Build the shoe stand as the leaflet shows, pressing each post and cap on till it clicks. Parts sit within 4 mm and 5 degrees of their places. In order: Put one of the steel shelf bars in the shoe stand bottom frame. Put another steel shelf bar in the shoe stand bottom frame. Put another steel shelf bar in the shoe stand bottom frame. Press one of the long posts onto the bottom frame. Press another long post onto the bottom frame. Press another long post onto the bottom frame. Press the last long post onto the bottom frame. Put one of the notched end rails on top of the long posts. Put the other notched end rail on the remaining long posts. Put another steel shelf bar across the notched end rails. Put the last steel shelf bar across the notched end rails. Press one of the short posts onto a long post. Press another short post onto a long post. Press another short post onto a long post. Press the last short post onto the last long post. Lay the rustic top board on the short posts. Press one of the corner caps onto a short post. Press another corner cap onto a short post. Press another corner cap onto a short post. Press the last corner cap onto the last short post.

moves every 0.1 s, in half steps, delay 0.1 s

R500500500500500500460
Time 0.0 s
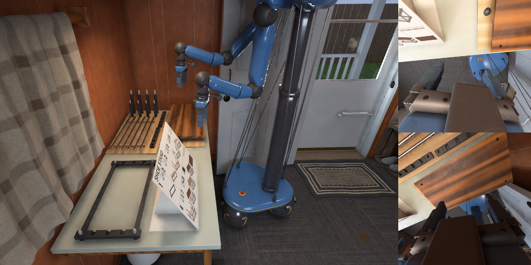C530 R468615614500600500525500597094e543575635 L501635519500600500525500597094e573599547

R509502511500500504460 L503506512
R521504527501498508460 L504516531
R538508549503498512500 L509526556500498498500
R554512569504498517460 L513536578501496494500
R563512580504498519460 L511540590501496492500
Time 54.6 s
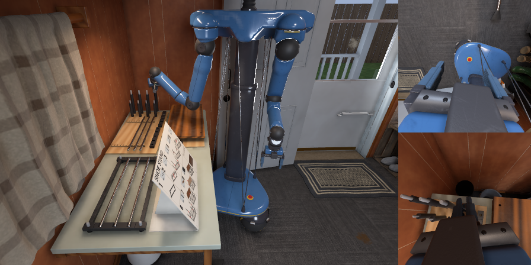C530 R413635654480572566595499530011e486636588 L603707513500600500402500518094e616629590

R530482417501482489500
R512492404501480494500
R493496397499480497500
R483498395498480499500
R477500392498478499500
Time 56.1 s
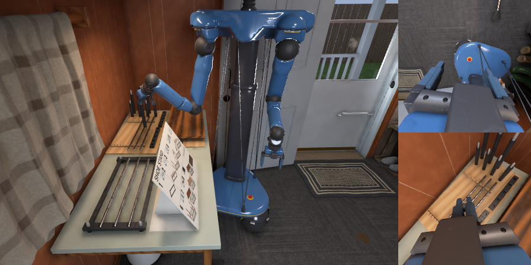C530 R403629572449573546564496577011e489636572 L603707513500600500402500518094e616629590

R468498393498478504500
R468498393498478504500
R468496393497480503500
R470496393497480501500
R473496393499480502500
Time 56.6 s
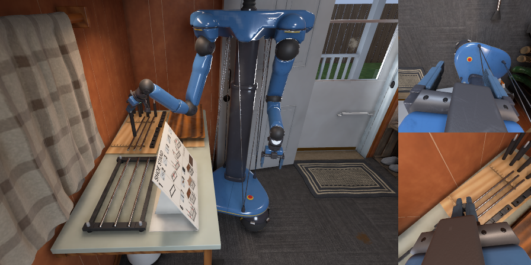C530 R395628543440572534549499587011e482633562 L603707513500600500402500518094e616629590

R473496393499480502500
R475494392497478501500
R479492393498480499500
R483492399500482500500
R486498412500484500500
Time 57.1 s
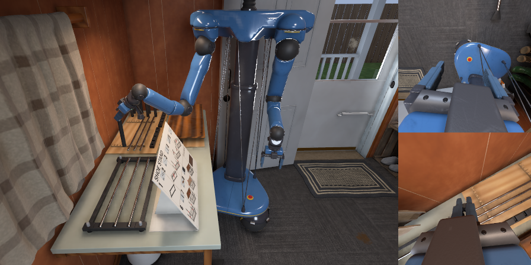C530 R388627513434572522532500595011e474627548 L603707513500600500402500518094e616629590

R491510443498488499500
R496520476
R499518493
R501510498
hold
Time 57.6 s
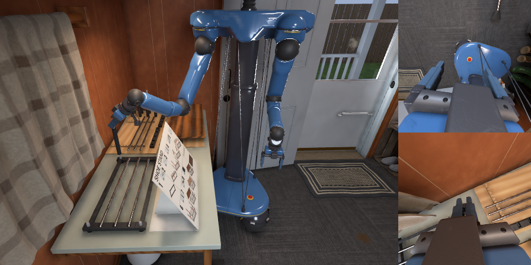C530 R386630499433572516524500597011e473624543 L603707513500600500402500518094e616629590

hold
hold
hold
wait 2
R503506499
R503514499
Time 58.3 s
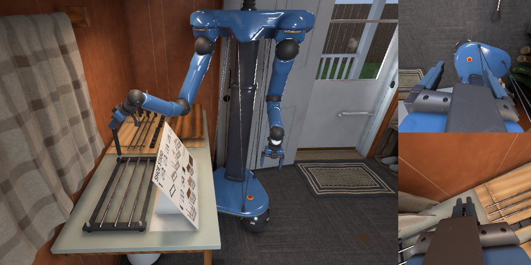C530 R386631499433572516524500597011e473624543 L603707513500600500402500518094e616629590

R501516498
R501512498
R500514500500498500500
R500518500
R500522500503500497500
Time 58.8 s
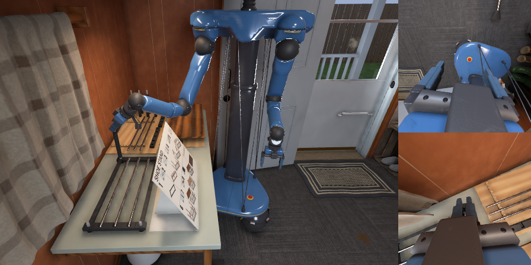C530 R386635499433572516523500597011e474625544 L603707513500600500402500518094e616629590

R502524501504500495500
R502528501503500493500
R502536501504500491500
R500538500
R499538502
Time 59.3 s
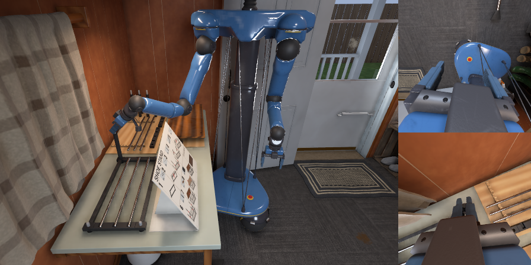C530 R386637499432572517523499597011e474624544 L603707513500600500402500518094e616629589

hold
hold
R500526500503500493500
R499514502503500495500
R501504503501500498500
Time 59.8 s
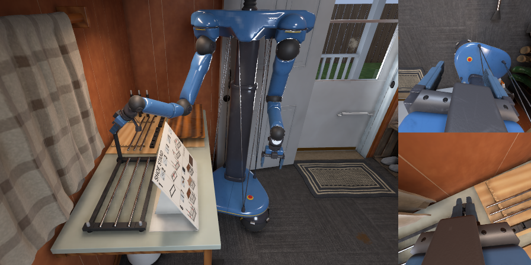C530 R386637499433572517523499597011e474625544 L603707513500600500402500518094e616629589

R502496501500500500500
R502494501
hold
hold
R502496501500500500526
R502500501
